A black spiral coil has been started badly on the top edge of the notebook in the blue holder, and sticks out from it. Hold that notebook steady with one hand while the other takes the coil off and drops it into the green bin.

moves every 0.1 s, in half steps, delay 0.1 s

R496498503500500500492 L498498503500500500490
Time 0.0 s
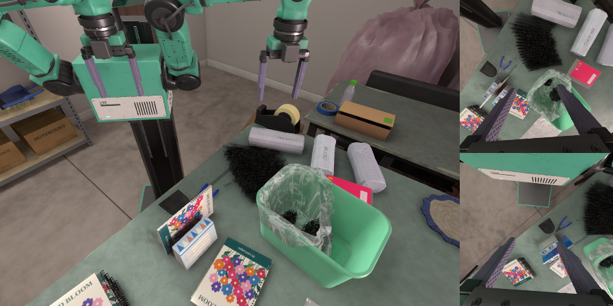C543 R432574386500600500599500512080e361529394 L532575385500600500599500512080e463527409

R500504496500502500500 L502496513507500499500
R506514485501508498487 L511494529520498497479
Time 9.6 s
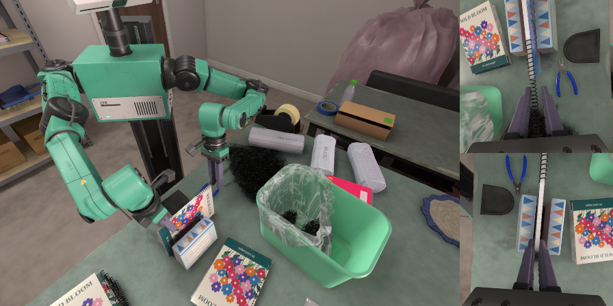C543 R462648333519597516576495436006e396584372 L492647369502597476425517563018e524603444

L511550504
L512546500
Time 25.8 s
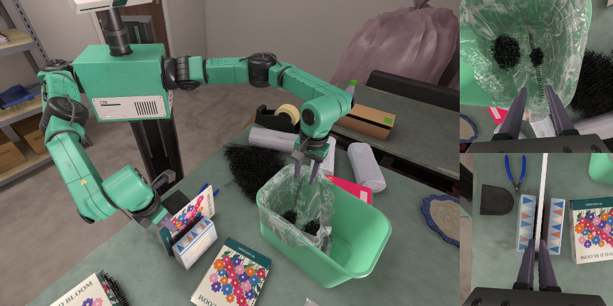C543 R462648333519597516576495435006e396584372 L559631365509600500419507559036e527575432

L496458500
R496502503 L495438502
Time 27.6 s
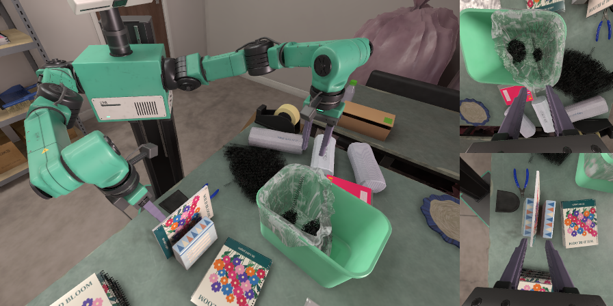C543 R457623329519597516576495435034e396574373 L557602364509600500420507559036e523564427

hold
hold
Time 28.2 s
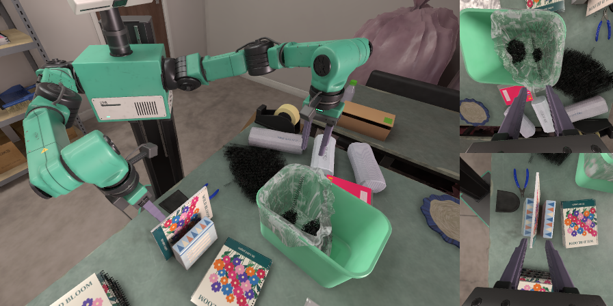C543 R457623329519597516576495435034e396574373 L557602365509600500419507559036e524564428

hold
hold
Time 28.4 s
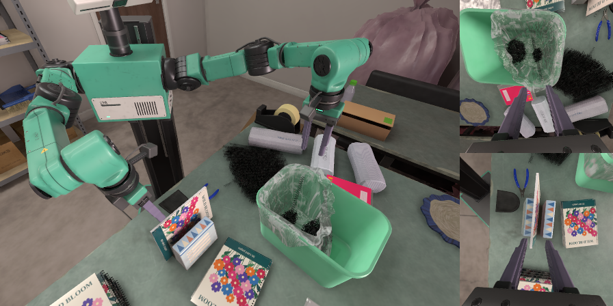C543 R457623329519597516576495435034e396574373 L557602364509600500419507559036e524564428

hold
hold
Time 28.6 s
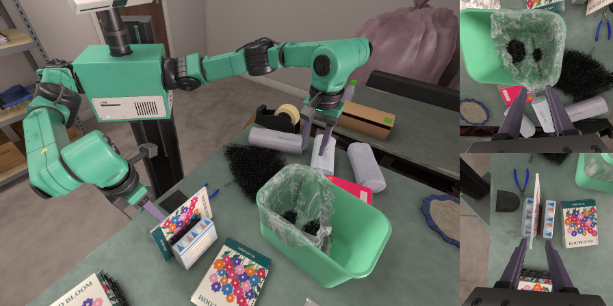C543 R457623329519597516576495435034e396574373 L557602364509600500419507559036e524564428

hold
hold
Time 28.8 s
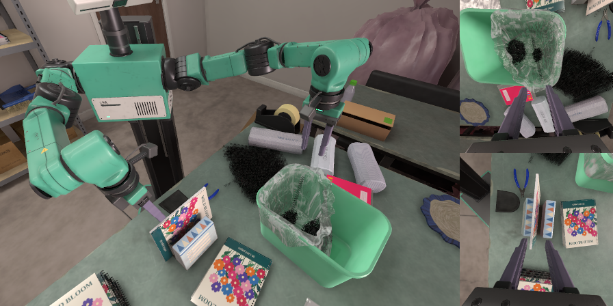C543 R457623329519597516576495435034e396574373 L557602364509600500419507559036e524564428

hold
hold
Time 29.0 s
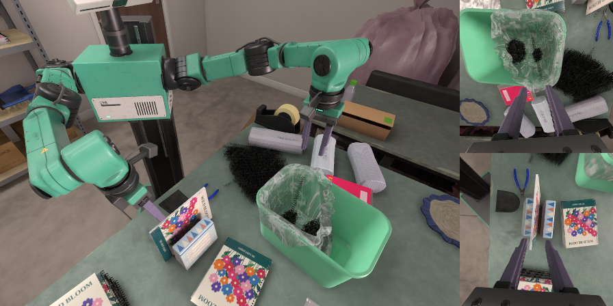C543 R457623329519597516576495435034e396574373 L557602364509600500419507559036e524564428

hold
hold
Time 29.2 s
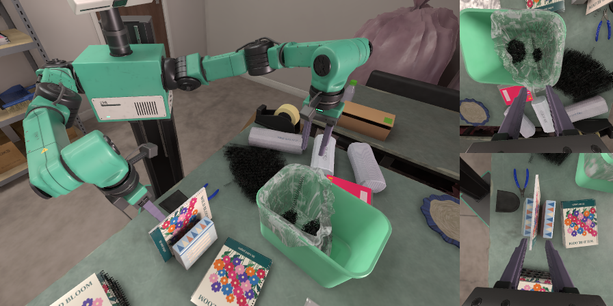C543 R457623329519597516576495435034e396574373 L557602364509600500420507559036e524564428

hold
hold
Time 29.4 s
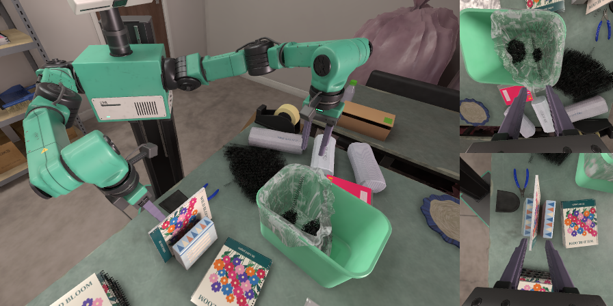C543 R457623329519597516576495435034e396574373 L557602364509600500420507559036e524564428

hold
hold
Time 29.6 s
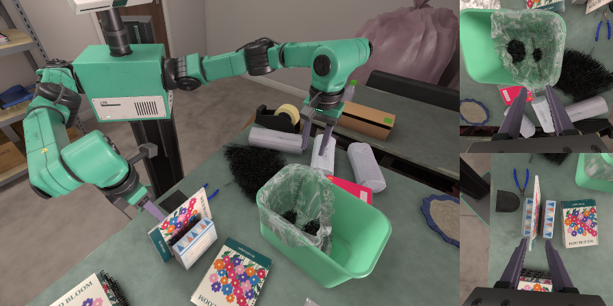C543 R457623329519597516576495435034e396574373 L557602364509600500419507559036e524564428

hold
hold
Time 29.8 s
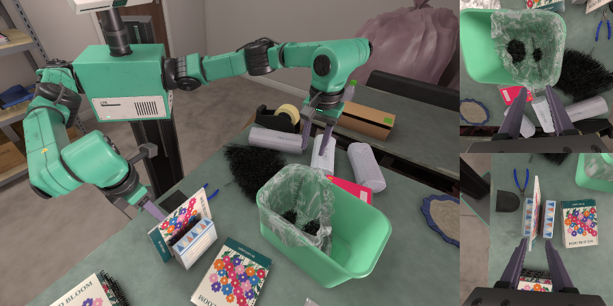C543 R457623329519597516576495435034e396574373 L557602364509600500419507559036e524564428

hold
hold
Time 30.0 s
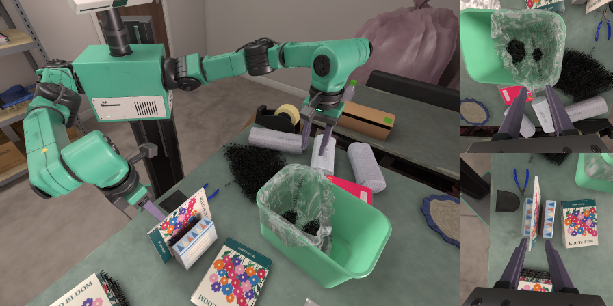C543 R457623329519597516576495435034e396574373 L557602364509600500419507559036e524564428

hold
hold
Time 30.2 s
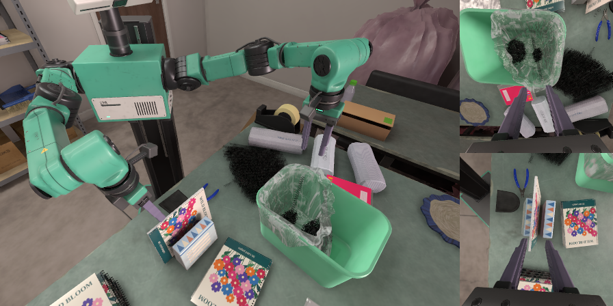C543 R457623329519597516576495435034e396574373 L557602364509600500419507559036e524564428

hold
hold
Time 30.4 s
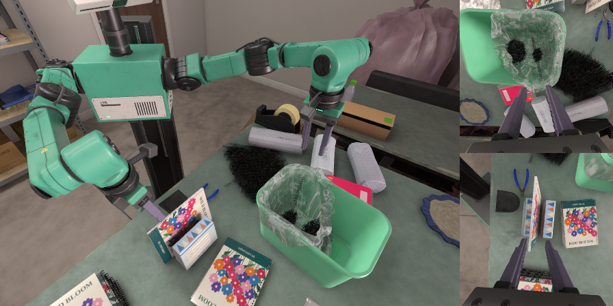C543 R457623329519597516576495435034e396574373 L557602364509600500419507559036e524564428

hold
hold
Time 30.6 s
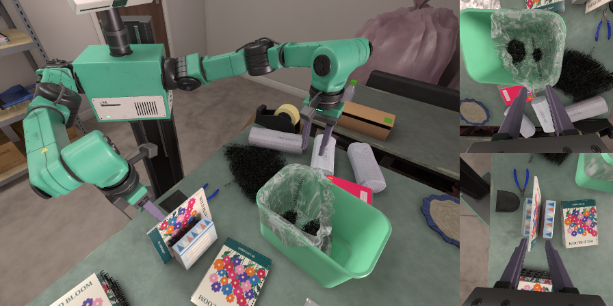C543 R457623329519597516576495435034e396574373 L557602364509600500419507559036e524564428

hold
hold
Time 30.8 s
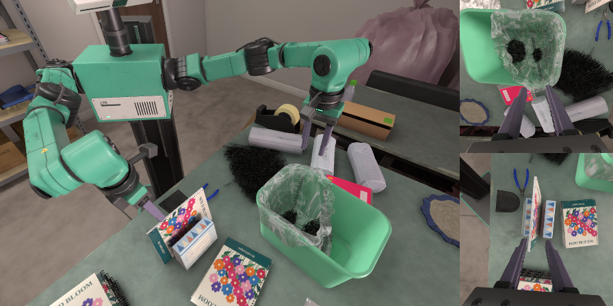C543 R457623329519597516576495435034e396574373 L557602364509600500419507559036e524564428

hold
hold
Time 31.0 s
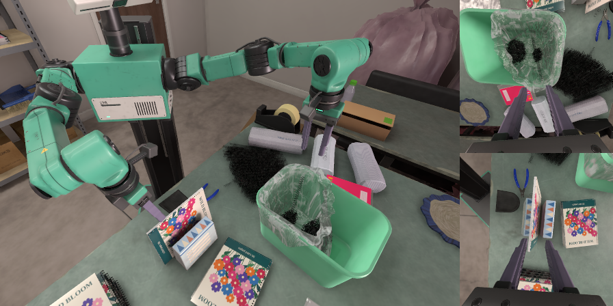C543 R457623329519597516576495435034e396574373 L557602364509600500419507559036e524564428

done
